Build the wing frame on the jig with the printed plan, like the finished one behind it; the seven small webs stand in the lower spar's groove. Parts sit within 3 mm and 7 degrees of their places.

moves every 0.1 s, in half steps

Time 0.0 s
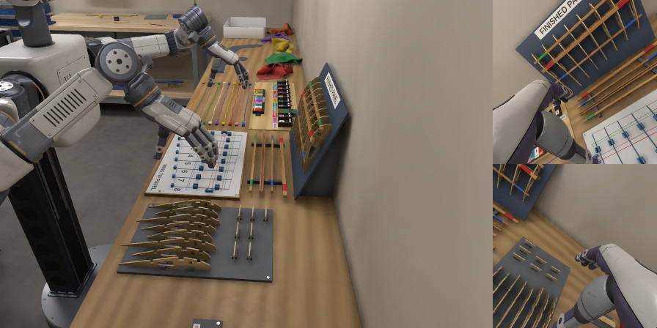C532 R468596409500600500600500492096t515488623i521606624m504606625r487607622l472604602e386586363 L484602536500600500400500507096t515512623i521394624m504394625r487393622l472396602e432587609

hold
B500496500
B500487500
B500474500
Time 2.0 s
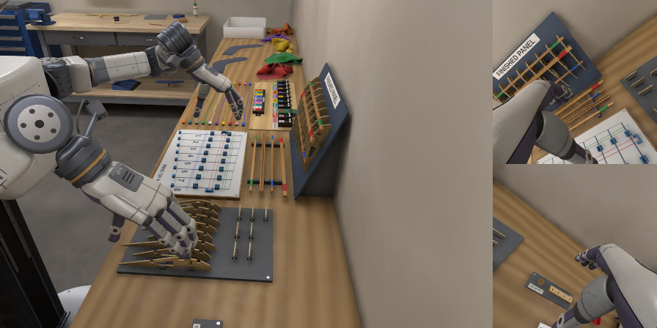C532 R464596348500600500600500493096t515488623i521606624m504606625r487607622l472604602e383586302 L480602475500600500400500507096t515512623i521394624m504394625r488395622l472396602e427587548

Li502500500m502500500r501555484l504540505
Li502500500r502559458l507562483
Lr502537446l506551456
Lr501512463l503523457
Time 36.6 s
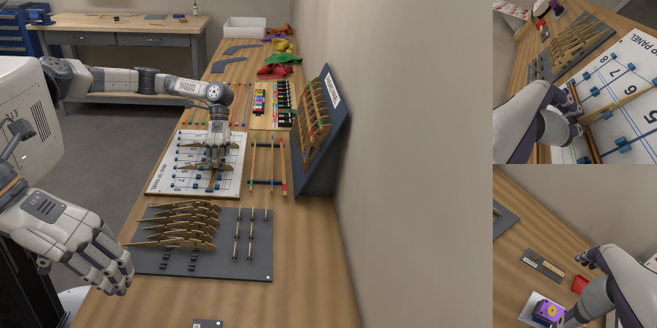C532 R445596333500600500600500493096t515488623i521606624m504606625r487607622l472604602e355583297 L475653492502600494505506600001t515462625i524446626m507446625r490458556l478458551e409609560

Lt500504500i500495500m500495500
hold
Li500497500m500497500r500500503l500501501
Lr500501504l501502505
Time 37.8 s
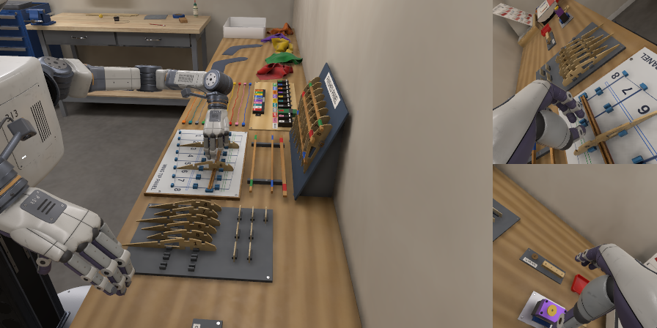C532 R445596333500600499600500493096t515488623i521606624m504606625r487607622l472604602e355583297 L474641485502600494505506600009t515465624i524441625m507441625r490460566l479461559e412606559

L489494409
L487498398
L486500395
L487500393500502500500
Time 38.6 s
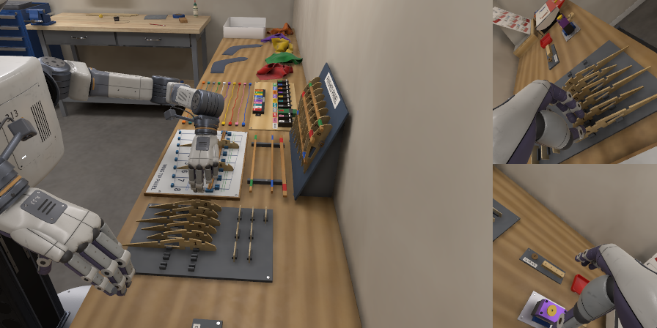C532 R445596333500600499600500493096t515488623i521606624m504606625r487607622l472604602e355582297 L469641441500600495506505600009t515465624i524441625m507441625r490460566l479461559e431609537

L487500393
L487500393500500500500
L487500393
L489502403e527494422
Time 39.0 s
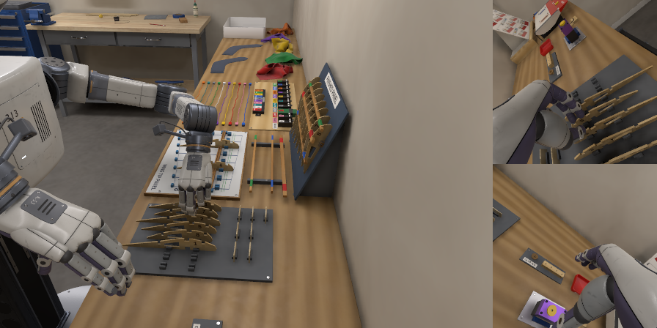C532 R445596333500600499600500493096t515488623i521606624m504606625r487607622l472604602e355582297 L466641418500600495506505600009t515465624i524441625m507441625r490460566l479461559e439610520

L490506412500500500500
L491520437
L494534460
L498536481
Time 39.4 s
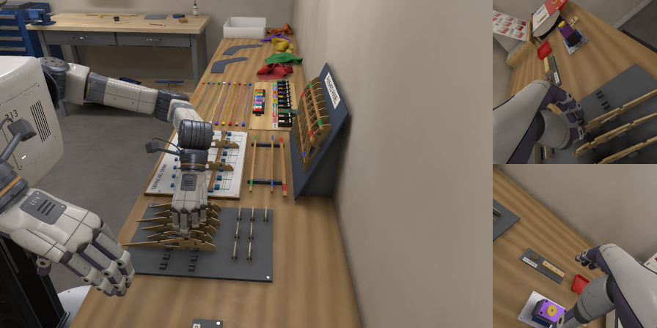C532 R445596333500600500600500493096t515488623i521606624m504606625r487607622l472604602e355582297 L465644406500600496506504600009t515465624i524441625m507441625r490460566l479461559e441610508

L499528493
L500514500
hold
hold
L500504500
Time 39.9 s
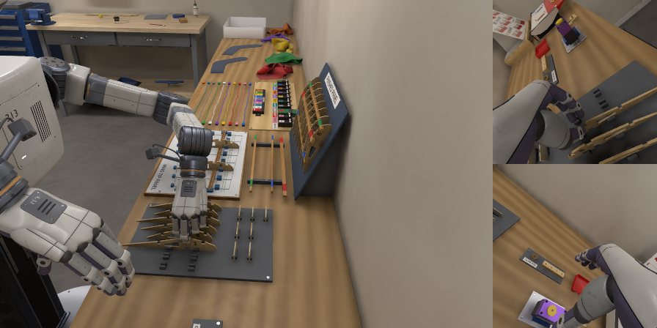C532 R445596333500600500600500493096t515488623i521606624m504606625r487607622l472604602e355582297 L464648405500600495506505600009t515465624i524441625m507441625r490460566l479461559e441612507

L502510501
L501520503499502502500
L499526502
L500522500
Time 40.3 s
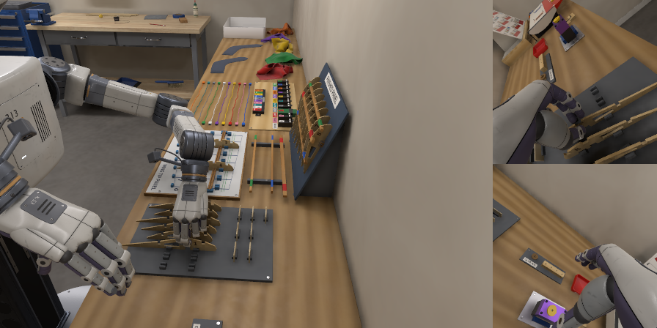C532 R445596333500600500600500493096t515488623i521606624m504606625r487607622l472604602e355582297 L464652405499600495507505600009t515465624i524441625m507441625r490460566l479461559e440615507

L500514500
hold
L500502500
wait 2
Lt500495500i500505500m500505500
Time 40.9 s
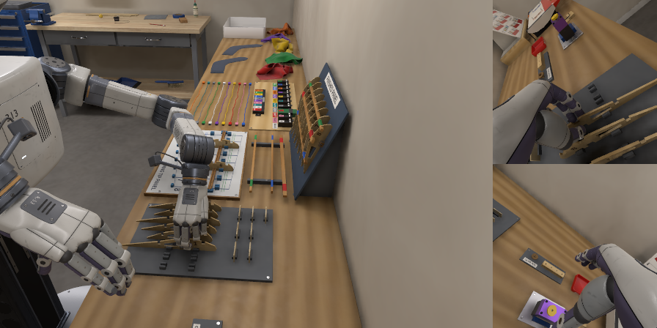C532 R445596333500600500600500493096t515488623i521606624m504606625r487607622l472604602e355582297 L465654405499600495507505600009t515465624i524441625m507441625r490460566l479461559e440615507

hold
Lt500495500i500506500m500505500
Lt500495500i499505500m500505500
Lt501495498i499503499m500502499
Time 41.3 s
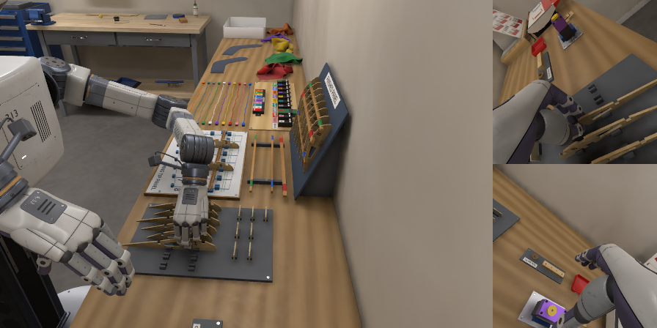C532 R445596333500600500600500493096t515488623i521606624m504606625r487607622l472604602e355582297 L465654405499600495507505600000t515461625i524446626m507446626r490460566l479461559e440615507

Lt501490496i498504498m499504498r500500498l500499498
Lt502485493i498506496m499505496r500500497l501500497
L500498500t502486495l501499497
L500492500t502486495i499508497m500507497r500500497l501499498
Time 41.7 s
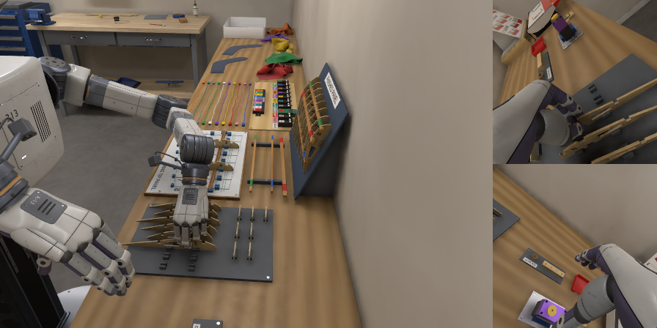C532 R445596333500600500600500493096t515488623i521606624m504606625r487607622l472604602e355582297 L465654405499600495507505600000t515459624i523446625m506446625r490460563l479461557e440615507

L500486500r500500497l500500498
L500472500l500500498
L500450500r500500497l500500498
L501440507
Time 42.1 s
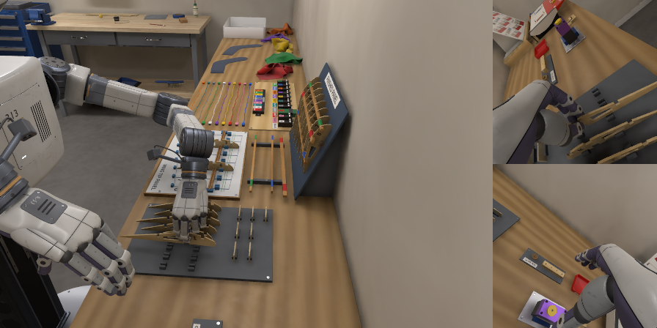C532 R445596333500600500600500493096t515488623i521606624m504606625r487607622l472604602e355582297 L465647405499600495507505600000t515460624i525447625m507446625r491460560l479460554e441613507

L502448521r499499497l500499498
L504466544e500480539
L507484567e490490559
L510496588r500499499l500499499e481498575
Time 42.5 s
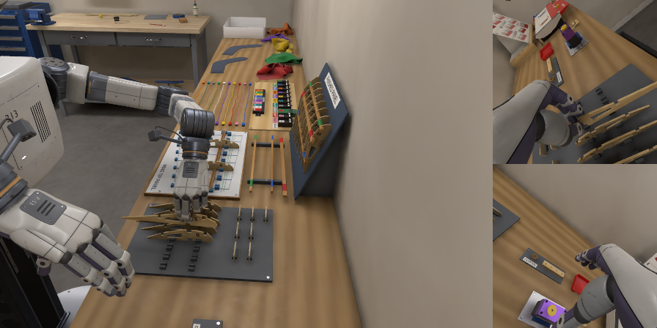C532 R445596333500600500600500493096t515488623i521606624m504606625r487607622l472604602e355583297 L465640414499600495507505600000t515460624i525447625m507446625r490459557l479459552e440609515

L509500601e473500584
L510500608
L511500611r500499499l500500499
L512502609
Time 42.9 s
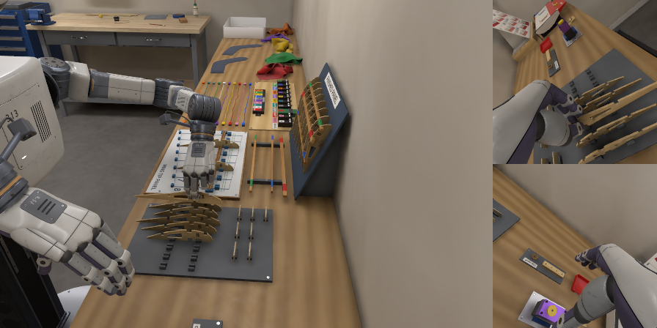C532 R445596333500600500600500493096t515488623i521606624m504606625r487607622l472604602e355583297 L467639436499600495507505600000t515460624i525447625m507446625r490458556l478458551e434609532

L512500609
L511500611
L511500611
L509502610e452486562
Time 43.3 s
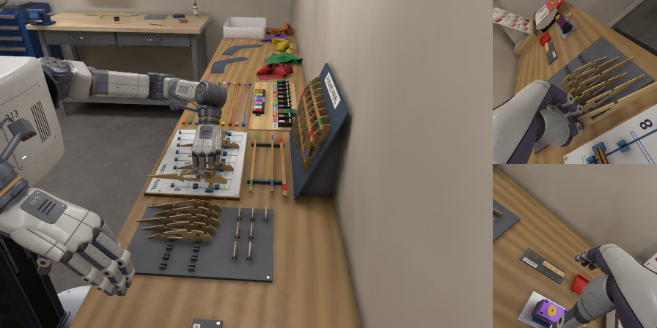C532 R445596333500600500600500493096t515488623i521606624m504606625r487607622l472604602e355583297 L470639460499600495507505600000t515460624i525447625m507446625r490458556l478458551e424608547

L510500608e452484557
L510500608e455484550
L512502609e456486544
L512500609e458486538
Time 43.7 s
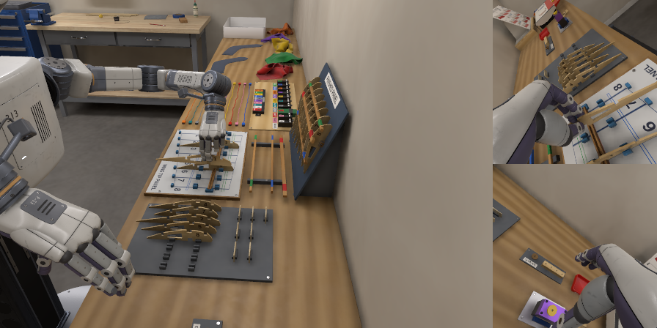C532 R445596333500600500600500493096t515488623i521606624m504606625r487607622l472604602e355583297 L472640483499600495507506600000t515460624i525447625m507446625r490458556l478458551e414605558

L511500606e464486532
L512500609e464484530
L512500609
L510500608
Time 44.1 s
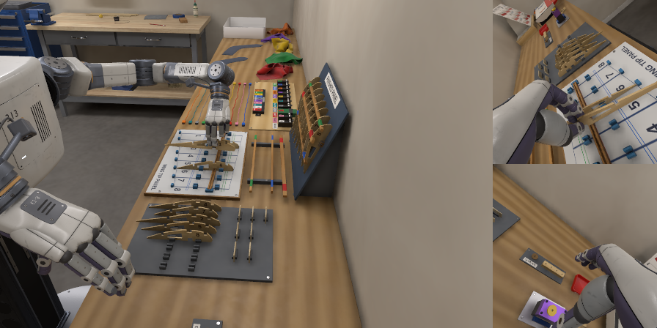C532 R445596333500600500600500493096t515488623i521606624m504606625r487607622l472604602e355583297 L474639507499600494507506600000t515460624i525447625m507446625r490458556l478458551e406602565

L510502608i498507498m498508496r500499500
L512500609500498500500
L512500609
L510500608
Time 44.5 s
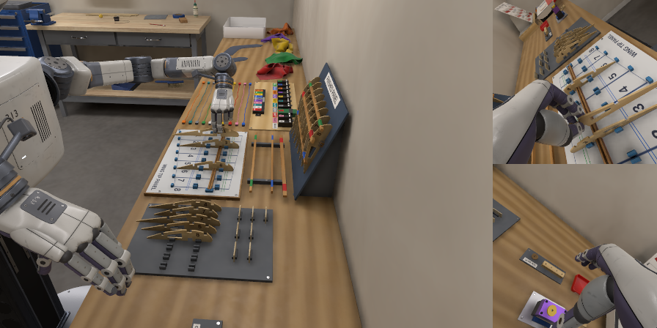C532 R445596333500600500600500493096t515488623i521606624m504606625r487607622l472604602e355583297 L476640530499600494506506600000t515460624i524447626m505447625r490457556l478458551e402600567

L511500606
L511502597
L509506581e517488492
L505518557
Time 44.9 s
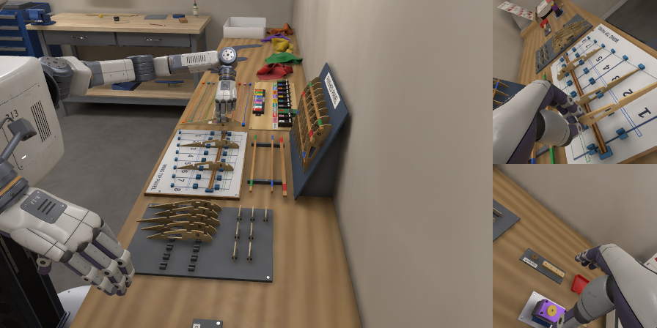C532 R445596333500600500600500493096t515488623i521606624m504606625r487607622l472604602e355582297 L478640550499600494506506600000t515460624i524447626m505447625r490457556l478458551e405599566

L505534533
L502542514
L500534504
L500522500
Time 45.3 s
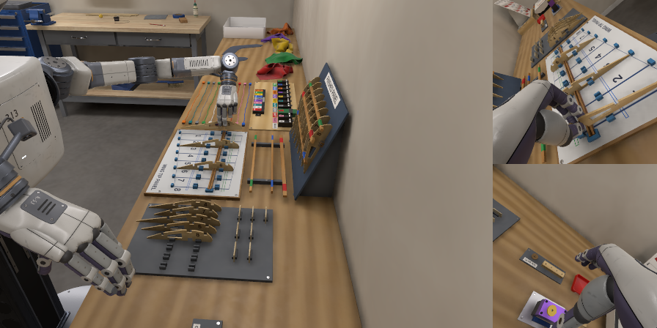C532 R445596333500600500600500493096t515488623i521606624m504606625r487607622l472604602e355582297 L478647555499600494506506600000t515460624i524447626m505447625r490457556l478458551e406600565

hold
hold
hold
L501502498499500502500
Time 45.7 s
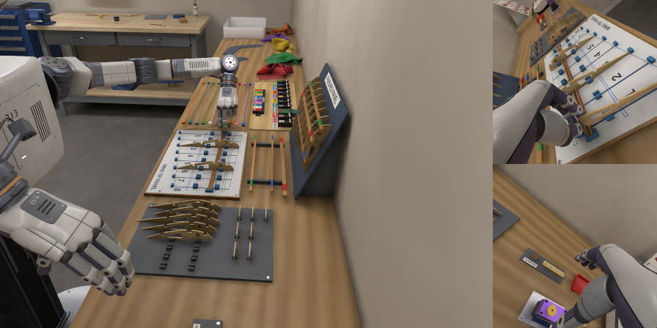C532 R445596333500600500600500493096t515488623i521606624m504606625r487607622l472604602e355582297 L479649555499600494506506600000t515460624i524447626m505447625r490457556l478458551e406601565

L502504496497500503500
L503506497494500504500t501487495i497508496m500507496
L503506499
L501508498
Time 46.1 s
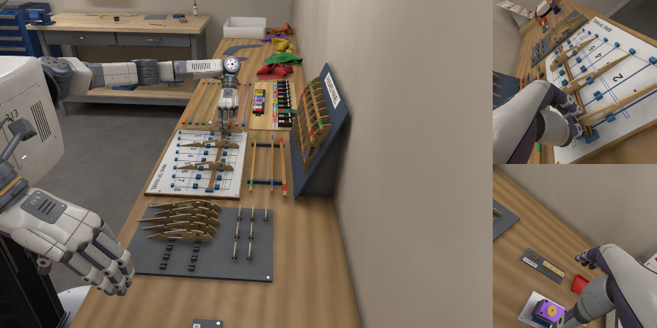C532 R445596333500600500600500493096t515488623i521606624m504606625r487607622l472604602e355582297 L479650554497600491506509599000t514460624i523448625m506447625r490457556l478458551e408602563

L498510499
L500510500i499507498m500506497
L500510500
L500510500
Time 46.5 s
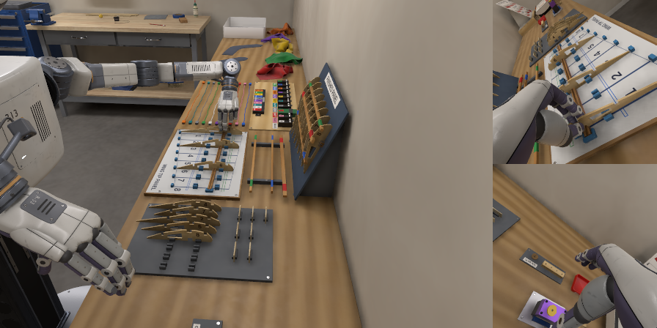C532 R445596333500600500600500493096t515488623i521606624m504606625r487607622l472604602e355582297 L479652554497600492506509599000t514460624i524447626m506447625r490457556l478458551e408602563

L500508500
L500504500
L500502500
hold
hold
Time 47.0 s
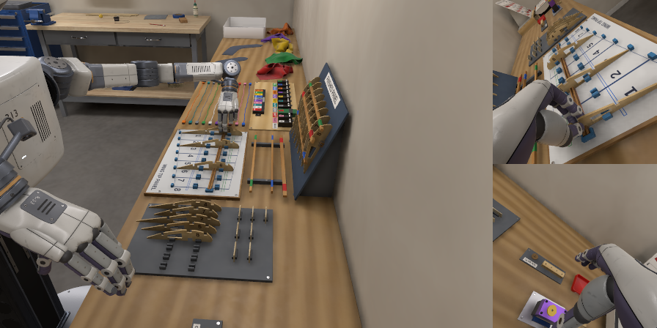C532 R445596333500600500600500493096t515488623i521606624m504606625r487607622l472604602e355582297 L479653554497600492506509599000t514460624i524447626m506447625r490457556l478458551e408603563

Lt501493498i499504498m500503498
Lt499500500i500501500m500501500
Lt500502500i500498500m500498500
Lt500504500i500496500m500496500
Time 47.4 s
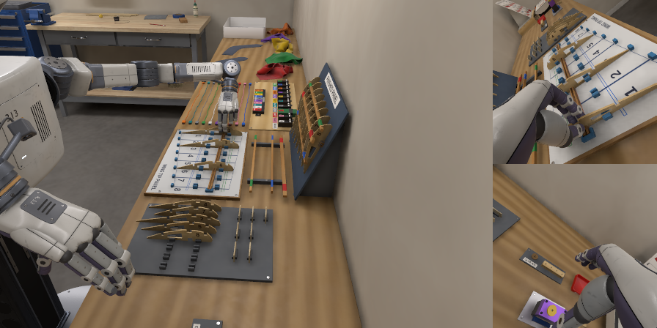C532 R445596333500600500600500493096t515488623i521606624m504606625r487607622l472604602e355582297 L479653554497600492506509599002t514463624i524446626m506445625r490457556l478458551e408603563

Lt500504500i500494501m500496500
Lt500503500i500495500m500497500
Lt501501500m500498500r500500503l500501501
Lr500502506l501502505
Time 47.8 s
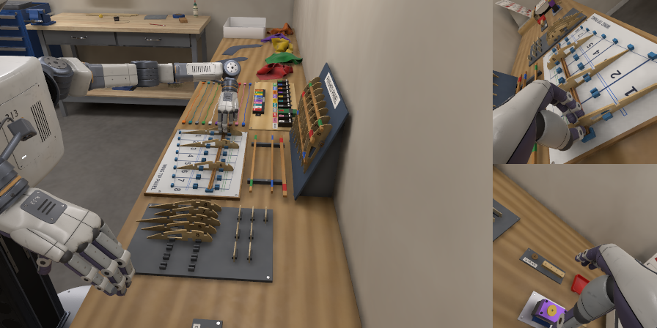C532 R445596333500600500600500493096t515488623i521606624m504606625r487607622l472604602e355582297 L479653554497600492506509599009t514466624i524441626m506442625r490457557l478459551e408603563

L500494500r500504505l500501504
L500484500r500502505l501501506
L501468498r500501505
L500450496r500499503l501501504
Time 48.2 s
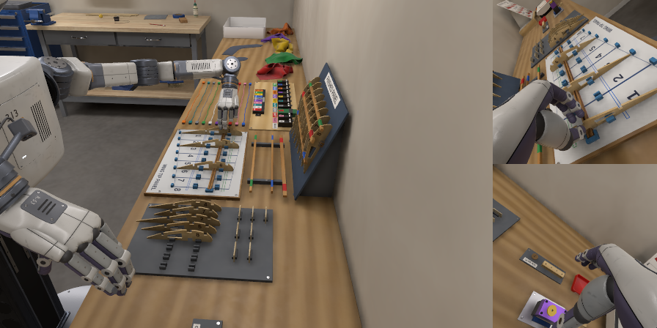C532 R445596333500600500600500493096t515488623i521606624m504606625r487607622l472604602e355582297 L479648554497600492506509599010t515466624i524440626m506441625r490460565l479461558e408602563

L497448479r500500502l500500502
L496458456
L492478430
L491492408e482500511
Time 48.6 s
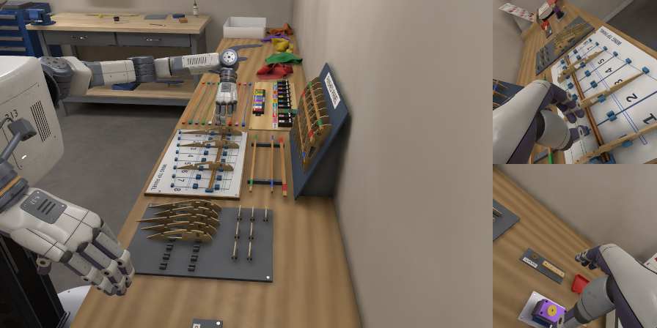C532 R445596333500600500600500493096t515488623i521606624m504606625r487607622l472604602e355582297 L478641543497600492506508600010t515466624i524440626m506441625r490460566l479461559e405600566

L489498394500500500500e485500509
L489500389
L487500389500500500500
L488500387
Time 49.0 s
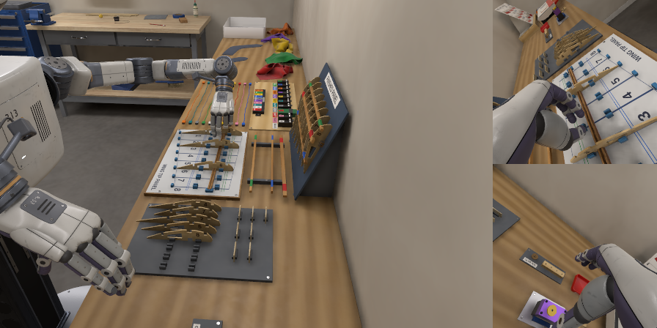C532 R445596333500600500600500493096t515488623i521606624m504606625r487607622l472604602e355582297 L475640520497600493506507600010t515466624i524440626m506441625r490460566l479461559e404601566

L488500387
L489500389501500498500
L490500388e527510479
L490500388e534508474
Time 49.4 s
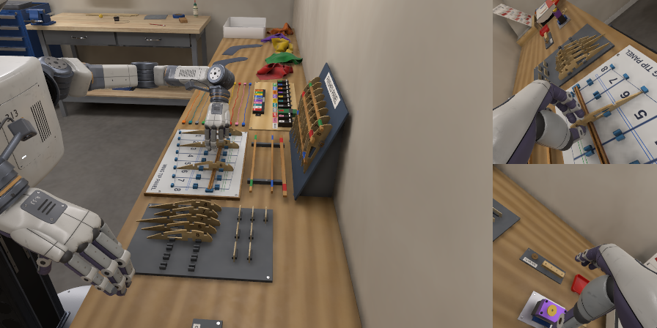C532 R445596333500600499600500493096t515488623i521606624m504606625r487607622l472604602e355582297 L473640499498600494506506600010t515466624i524440626m506441625r490460566l479461559e408604563

L490500388e538508469
L489500389
L489498389
L488498387
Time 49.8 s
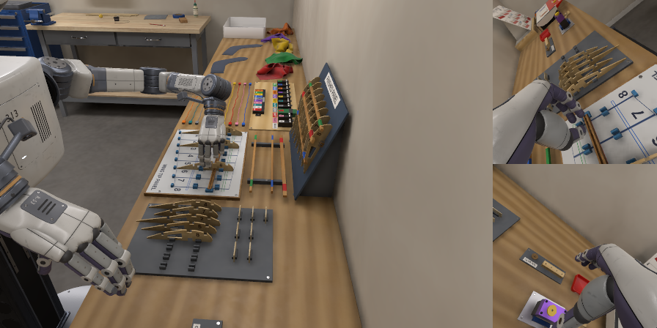C532 R445596333500600499600500493096t515488623i521606624m504606625r487607622l472604602e355583297 L471640472498600494506506600010t515466624i524440626m506441625r490460566l479461559e417606555

L488500387499500497500
L488500387
L489500389
L489500389500500500500e547502431
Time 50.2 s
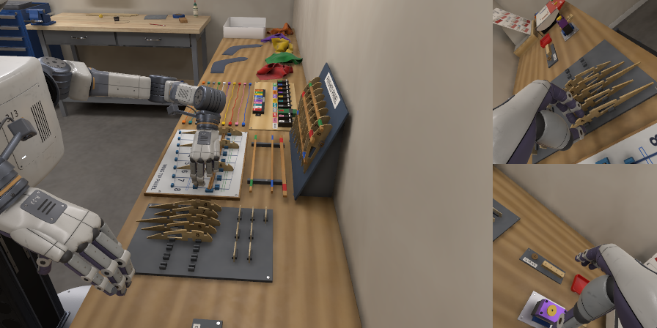C532 R445596333500600499600500493096t515488623i521606624m504606625r487607622l472604602e355583297 L468640448499600494506506600010t515466624i524440626m506441625r490460566l479461559e427610542

L489500389e547496427
L489498389501500498500
L490500392
L490502397
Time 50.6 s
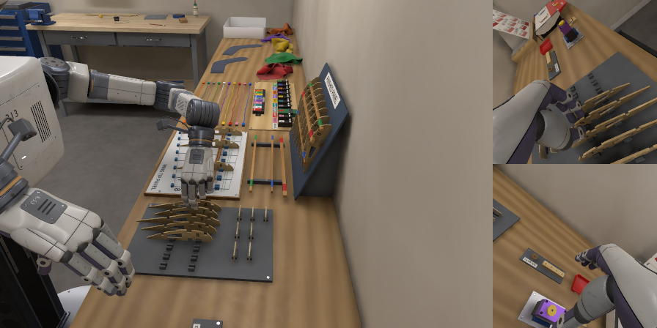C532 R445596333500600499600500493096t515488623i521606624m504606625r487607622l472604602e355583297 L466640424499600495506505600010t515466624i524440626m506441625r490460566l479461559e437609525

L491512414
L494528440
L495536467
L497532488
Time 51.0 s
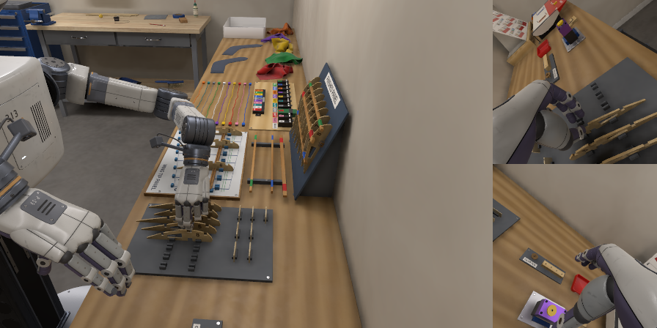C532 R445596333500600500600500493096t515488623i521606624m504606625r487607622l472604602e355583297 L465645413499600495506505600010t515466624i524440626m506441625r490460566l479461559e440612514

L501520498
L500510500
hold
hold
hold
